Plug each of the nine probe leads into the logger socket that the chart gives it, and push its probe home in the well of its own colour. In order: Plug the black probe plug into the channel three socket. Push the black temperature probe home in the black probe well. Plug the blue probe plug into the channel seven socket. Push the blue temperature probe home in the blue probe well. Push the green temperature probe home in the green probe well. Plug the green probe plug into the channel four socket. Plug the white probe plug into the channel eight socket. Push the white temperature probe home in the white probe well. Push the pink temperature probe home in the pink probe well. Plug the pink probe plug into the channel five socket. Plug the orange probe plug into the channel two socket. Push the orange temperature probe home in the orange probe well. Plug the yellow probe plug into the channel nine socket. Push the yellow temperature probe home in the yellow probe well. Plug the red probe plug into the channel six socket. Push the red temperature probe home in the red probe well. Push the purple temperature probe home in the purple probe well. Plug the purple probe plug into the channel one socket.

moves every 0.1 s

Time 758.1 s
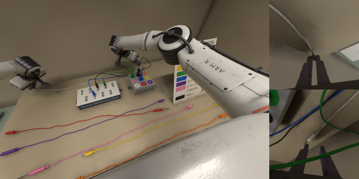C550 R499603404543575551424500565034e525531321 L338604345431570519474500403012e385531262

R491522488506505495500
R498518491503503497500e492516496
R503513493e506508502
R504509497e508504503
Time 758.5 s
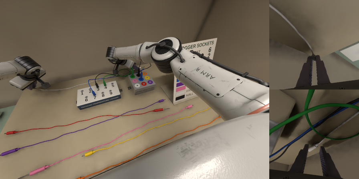C550 R498610400548571552426500567034e521538319 L338604345431570519474500403012e385531262

R502508499e504506502
hold
hold
hold
hold
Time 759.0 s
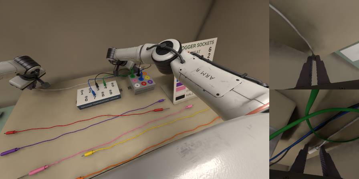C550 R499611400548571551426501568034e521539319 L338604345432570519474500403012e385530262

R500501501501499500466
hold
hold
hold
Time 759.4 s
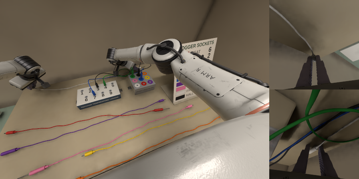C550 R498611400547571552426500567016e522539320 L338604345432570519474500403012e385530262

hold
hold
hold
hold
hold
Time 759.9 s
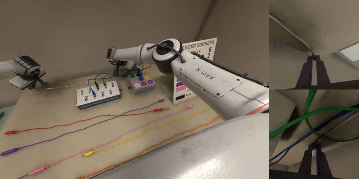C550 R499611400547571552426500567011e522539320 L338604345432570519474500403012e385530262

R500487498500501501500 L501485497500499499500
R500470495499502502500 L503469494499497498500
R500451492497503503500 L507453487499494495500
R500442489496504503500 L514446480499491493500
